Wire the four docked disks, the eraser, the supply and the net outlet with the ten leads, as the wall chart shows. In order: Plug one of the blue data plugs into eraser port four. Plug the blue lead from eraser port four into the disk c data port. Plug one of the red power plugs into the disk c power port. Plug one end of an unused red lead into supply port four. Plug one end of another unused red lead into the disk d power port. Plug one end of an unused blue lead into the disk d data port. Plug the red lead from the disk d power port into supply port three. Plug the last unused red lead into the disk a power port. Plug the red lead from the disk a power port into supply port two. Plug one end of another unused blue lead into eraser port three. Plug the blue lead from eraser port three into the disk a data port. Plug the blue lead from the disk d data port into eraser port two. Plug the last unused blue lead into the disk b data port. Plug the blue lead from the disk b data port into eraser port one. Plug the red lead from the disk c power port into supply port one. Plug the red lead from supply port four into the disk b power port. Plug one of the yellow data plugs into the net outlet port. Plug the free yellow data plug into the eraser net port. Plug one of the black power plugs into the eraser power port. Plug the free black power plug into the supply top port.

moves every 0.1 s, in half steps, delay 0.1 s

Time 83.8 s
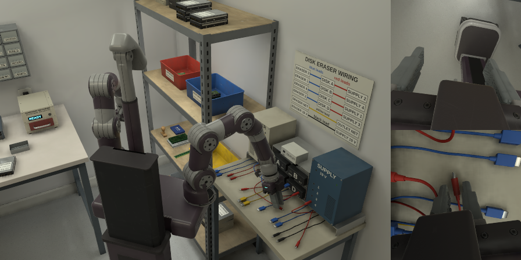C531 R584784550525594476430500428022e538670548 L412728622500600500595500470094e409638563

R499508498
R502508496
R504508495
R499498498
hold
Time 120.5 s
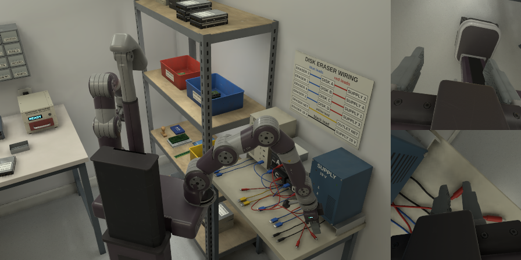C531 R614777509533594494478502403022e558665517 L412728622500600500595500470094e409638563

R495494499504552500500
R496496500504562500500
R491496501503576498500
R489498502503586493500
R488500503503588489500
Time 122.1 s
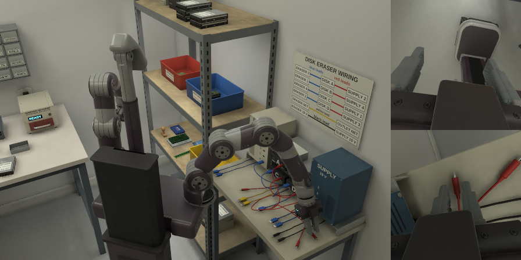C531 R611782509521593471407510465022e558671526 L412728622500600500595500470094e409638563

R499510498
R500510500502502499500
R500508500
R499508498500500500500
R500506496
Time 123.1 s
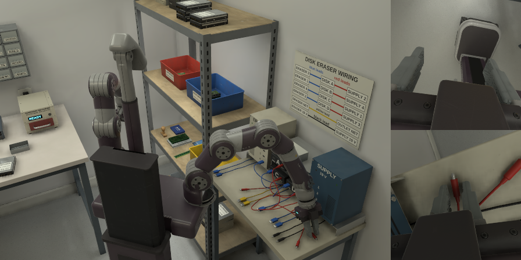C531 R611786509521594472407510466022e560674526 L412728622500600500595500470094e409638563

hold
hold
R499498498500500500478
hold
hold
hold
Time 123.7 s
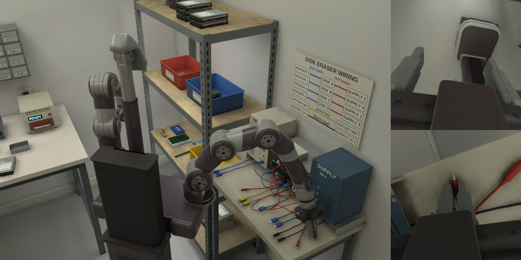C531 R611785509521594471407510465009e560674526 L412728622500600500595500470094e409638563

R498488501
R498462501500498500500
R500436500501484502500
R502424496505454509500
R507422496505430513500
R511422496504416511500
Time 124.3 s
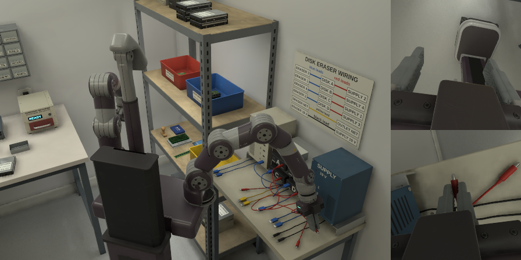C531 R612775509523594476412509452009e555666524 L412728622500600500595500470094e409638563

R511424503502412508500
R505428513500412504500
R500436528501412502500
R494450545499412498500
R489462556497412495500
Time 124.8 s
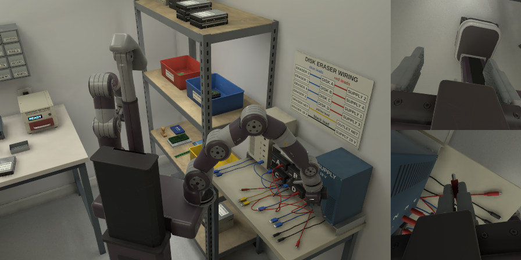C531 R614757511527596497469506405009e546655520 L412728622500600500595500470094e409638563

R486472562495414491500
R486478559497420490500
R486484550497436490500
R490488534498456492500
R493492516498478497500
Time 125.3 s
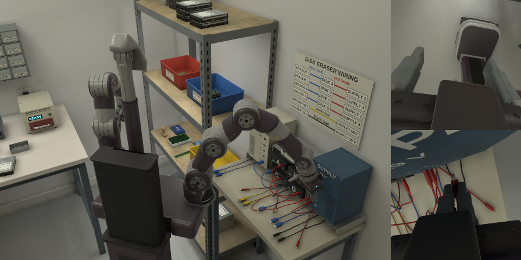C531 R611750524530595513534502406009e540651522 L412728622500600500595500470094e409638563

hold
hold
R494506513
R490510529502500499500
R486514536
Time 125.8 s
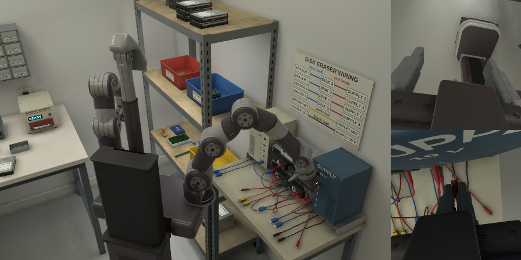C531 R610749527530594516547500412009e540650523 L412728622500600500595500470094e409638563

R487512538
R492510530
R498506524
R504502514
R507498508
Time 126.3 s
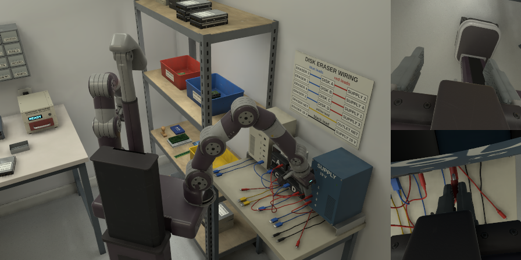C531 R608753536530594517547501412009e540651526 L412728622500600500595500470094e409638563

R509498504501500497500
R510498506
R514498508
R519498512501500497500
R524500514503500493500
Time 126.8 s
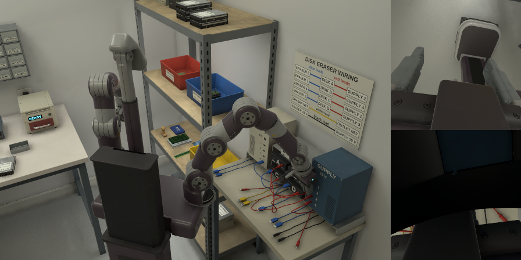C531 R610753538531594517547500412009e542652527 L412728622500600500595500470094e409638563

R528500516
hold
R522500513503498493500
hold
hold
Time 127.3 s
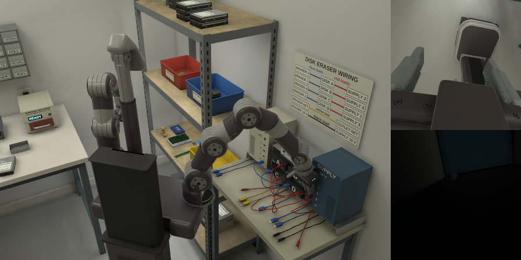C531 R612753539531593517547501412009e543653528 L411728622500600500595500470094e409638563

R508498505501500497500
R496498500498500501500
R493498500
R493498500
hold
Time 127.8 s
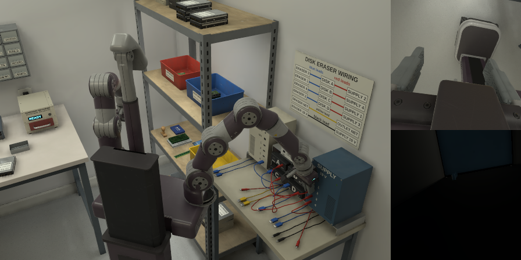C531 R612753539531594516547500412009e542652528 L413728622500600500595500470094e409638563

hold
R497498499500500500500
hold
hold
hold
R497498499
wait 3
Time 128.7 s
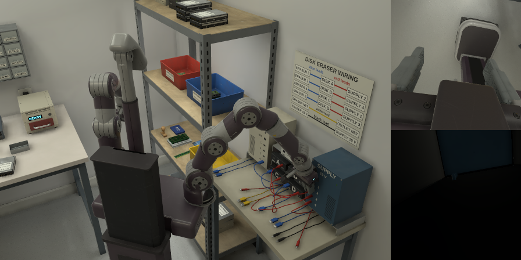C531 R612753539532593517547500412009e542652527 L412728622500600500595500470094e409638563

R497498499500500500513
hold
hold
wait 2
R489482497498496501500
R471458494497490502500
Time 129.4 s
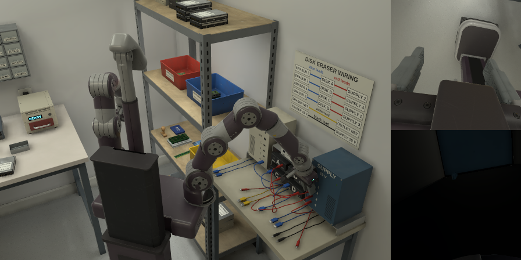C531 R612753539531593517547500412022e542652527 L412728622500600500595500470094e409638563

R448438498488472503500
R426434509479446503500
R409446526471426506500
R403468541470420508500
R406490553472420512500
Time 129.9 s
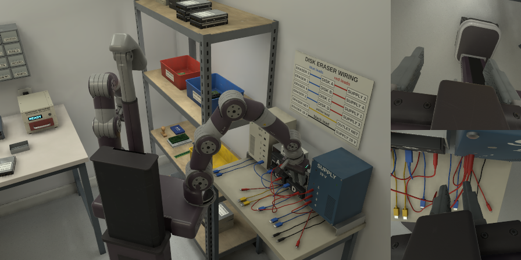C531 R597740540524596513574491434022e527644528 L412728622500600500595500470094e409638563

R408506561476420514500
R411520566479422515500
R415526569483426515500
R416528571487426517500
R416530571490426518500
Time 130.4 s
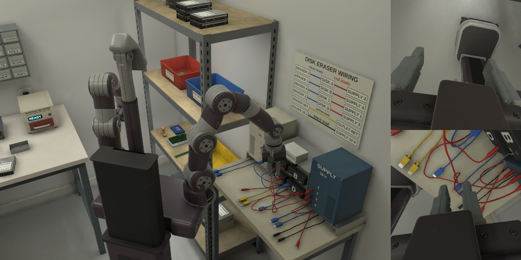C531 R575742556508600503600492499022e519642534 L412728622500600500595500470094e409638563

R417532572492426518500
R422534572494426517500
R423536574497424518500
R425536577500422519500
R430536579503424517500
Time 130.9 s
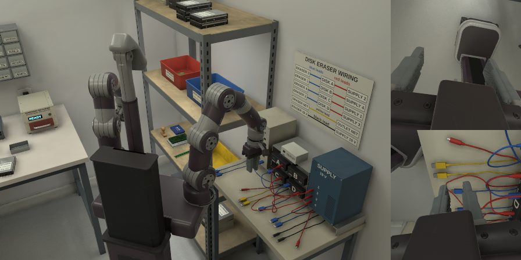C531 R554751574493600495579508561022e520645545 L412728622500600500595500470094e409638563

R432540578506424518500
R432544578507424519500
R435546575508424521500
R437550574511424522500
R439556573512424523500
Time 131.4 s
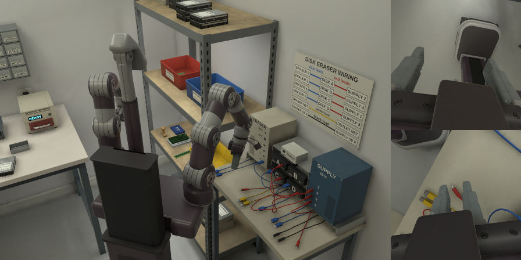C531 R537761594483598489522514597022e522652562 L412728622500600500595500470094e409638563

R440560571513424525500
R443562564514428524500
R455562550514444520500
R472558528510466513500
R488542512506484506500
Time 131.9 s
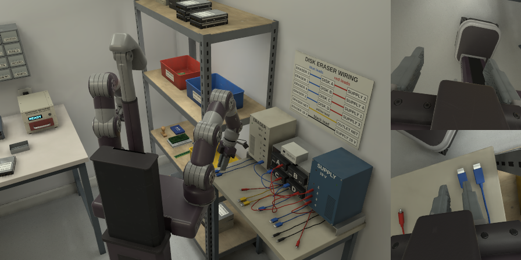C531 R523776610472594484459504591022e522667581 L412728623500600500595500470094e409638563

hold
hold
hold
R499500498
R501506497501500502500
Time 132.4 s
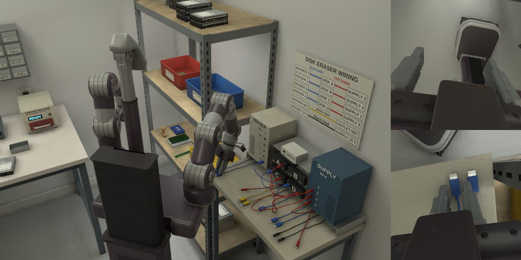C531 R522782612470594484453500588022e523671584 L412728622500600500595500470094e409638563

R501510495
R501512495
R501512497
R501510497
R499508498
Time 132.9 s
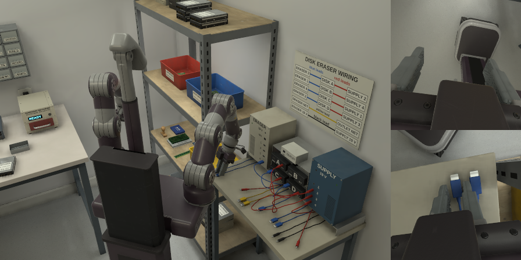C531 R522784611470594484453500588022e524673584 L412728623500600499595500470094e409638563

R499506498
hold
hold
R499500498500500500478
hold
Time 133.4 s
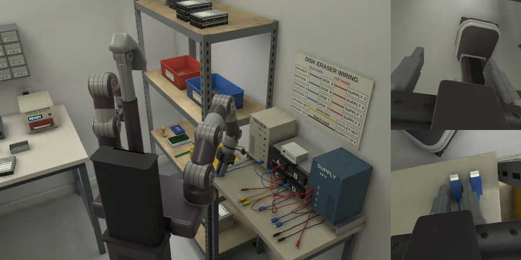C531 R522786611470594484453500588022e524674585 L412728622500600500595500470094e409638563

hold
hold
R499482498500502500500
R500452500499504498500
R501432502494524494500
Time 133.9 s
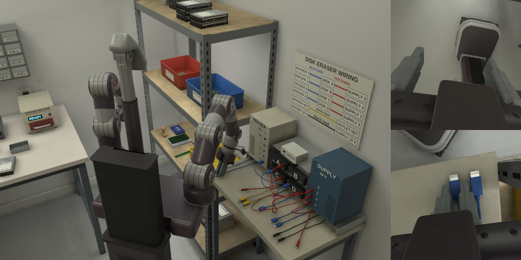C531 R522785611470594484453500588015e524673585 L412728623500600499595500470094e409638563

R505430504487554487500
R514440508484578477500
R528446511487586470500
R539450512492588467500
R547452512498588469500
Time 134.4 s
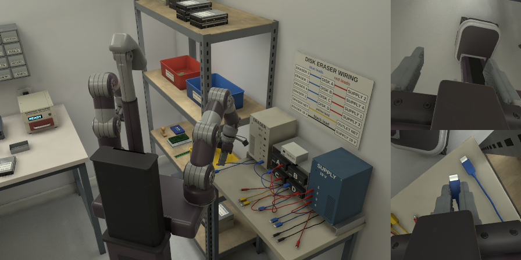C531 R525769613478597489502512599015e520662577 L412728622500600499595500470094e409638563

R551452512502588468500
R552454513506588471500
R553454515510590473500
R554456512515590477500
R554462505517590481500
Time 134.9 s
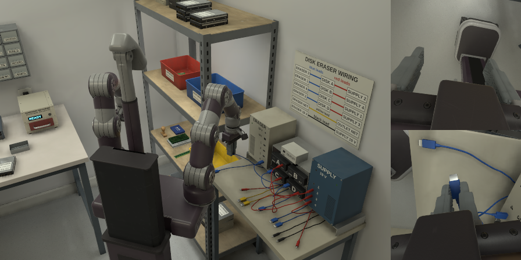C531 R538757617500600501574499567015e517654569 L412728622500600499595500470094e409638563

R555472495519590484500
R560484483521592488500
R559496470522592494500
R560506460524592497500
R559512454525590499500
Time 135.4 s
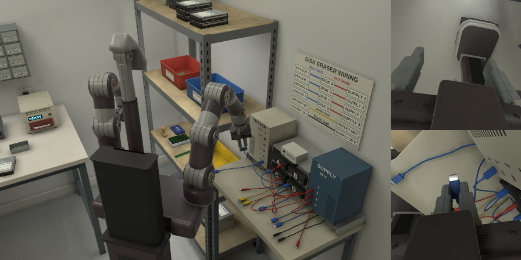C531 R553752615517598510598484491015e518651562 L412728623500600499595500470094e409638563

R557516447525590499500
R554516447526586501500
R548516451524576502500
R537512460522564501500e515500486
R521508473514542501500e509500492
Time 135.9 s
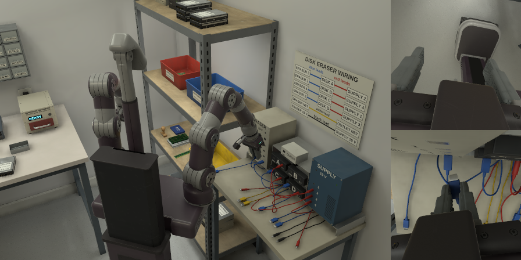C531 R567755604526596515568493427015e522651557 L412728623500600499595500470094e409638563

R509502488e505500497
Re502502499
R499498498500502500500
hold
hold
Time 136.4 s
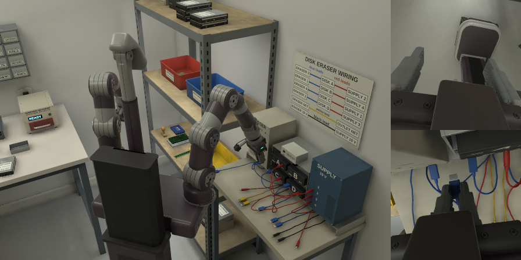C531 R571757600529594516547500412015e524651556 L412728622500600499595500470094e409638563

hold
R495504515
R491510531
R488514539
R490514538
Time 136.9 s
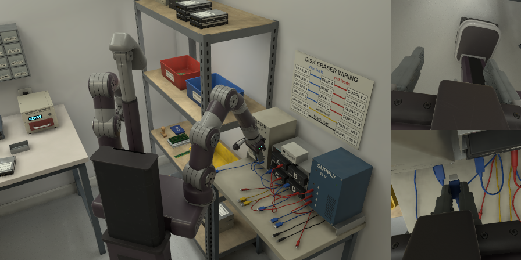C531 R570759604529594515547500412015e524652558 L412728622500600500595500470094e409638563

R493512532500498500500
R500508523
R505502513
R509498507
R509498504
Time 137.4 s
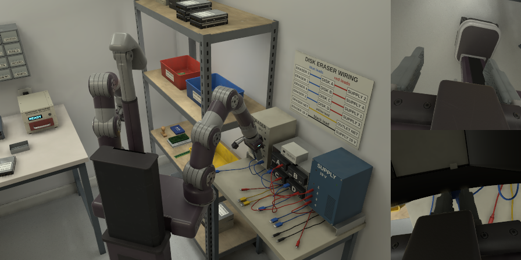C531 R570761611529594515548500412015e525656563 L412728623500600499595500470094e409638563

R512498505
R516498507502500499500
R520498509502500496500
R524500514503500493500
R528500516505500492500
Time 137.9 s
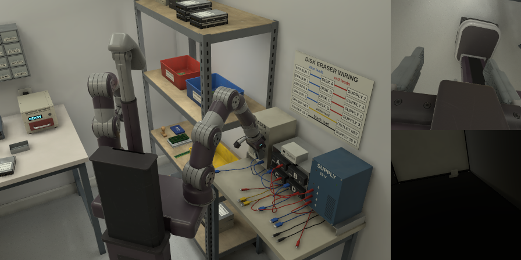C531 R572761612529594515547500412015e527657565 L411728622500600500595500470094e409638563

R527500514
hold
hold
hold
R508498505502500499500
R497498499501500502500
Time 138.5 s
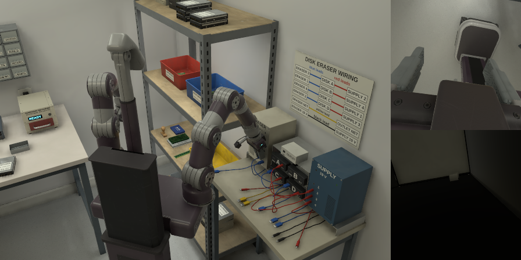C531 R573761613530594516547500412015e527658565 L411728622500600500595500470094e409638563

R493498497
R495498496500500500500
hold
R496498498
R498498497500500500500
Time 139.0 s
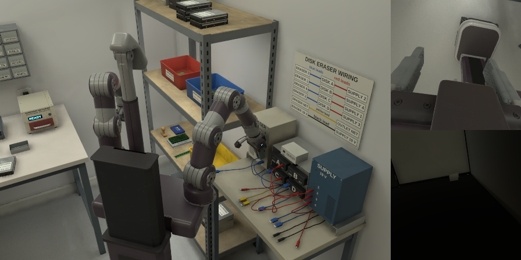C531 R573761613529594516547500412015e527657564 L412728623500600499595500470094e409638563

hold
hold
hold
R499498498500500500500
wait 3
R499498498500500500510
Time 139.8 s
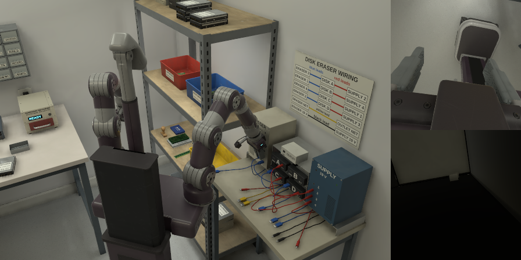C531 R573761613529594516547500412015e527657564 L412728622500600499595500470094e409638563

R499498498500500500507
hold
R488482495497494502500
R472456491494482501500
R455446492487460501500
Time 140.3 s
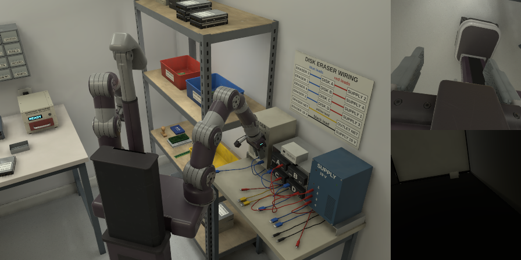C531 R572759612528595515550499413022e526656564 L412728623500600499595500470094e409638563

R449454496479432503500
R445472502475414505500
R441488507474406506500
R436504510477406509500
R430516511481404511500
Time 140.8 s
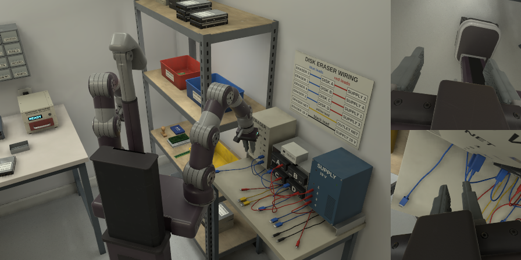C531 R558751612516598512592489463022e520650560 L412728623500600499595500470094e409638563

R427526513485402514500
R427532513488404514500
R427536513493404516500
R428538512497404518500
R430540511500404519500
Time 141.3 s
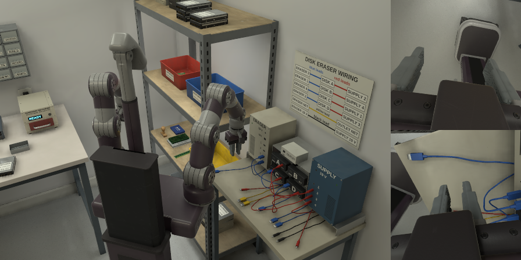C531 R540759616496600506588501547022e519653566 L412728623500600500595500470094e409638563

R432542510505404520500
R435544508511404522500
R442546504513406522500
R452546501517408520500
R461546500521408520500
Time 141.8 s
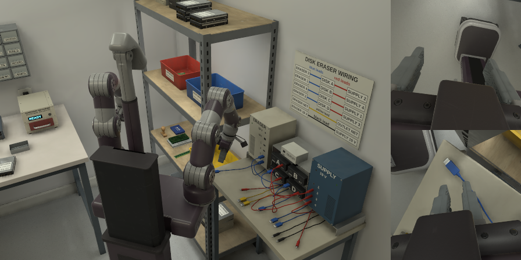C531 R524770618475597500523506597022e520661575 L412728623500600500595500470094e409638563

R473550497519426517500
R485554498512454512500
R493542497506480506500
R497520499504494502500
hold
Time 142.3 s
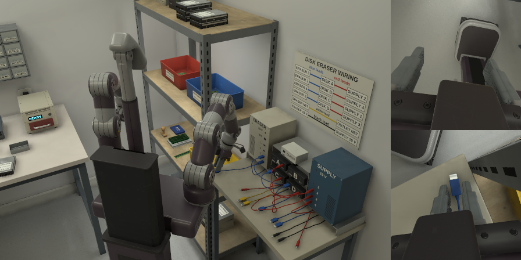C531 R519782618466594496477496597022e522671582 L412728623500600499595500470094e409638563

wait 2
R501498497
hold
R501498497
R501498497
hold
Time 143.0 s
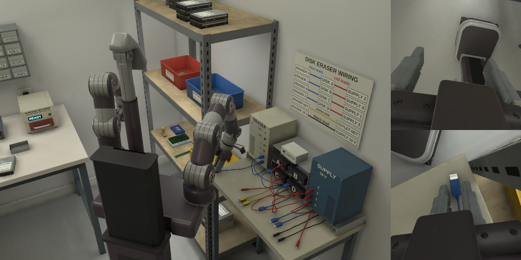C531 R519782618465594497477495597022e523672582 L412728623500600499595500470094e409638563

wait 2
R501508497
R501516497
R499518498
R499512498
hold
